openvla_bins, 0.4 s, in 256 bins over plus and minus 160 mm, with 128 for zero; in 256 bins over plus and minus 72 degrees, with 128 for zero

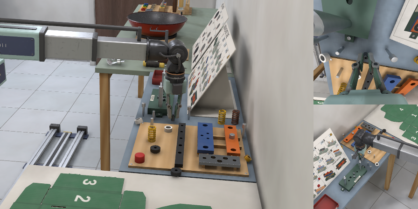R 59 32 1595, -4 92 39, 98 -3 17, 13. Camera 1487, 4 -92 -39

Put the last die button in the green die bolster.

147 89 143 127 143 135 0
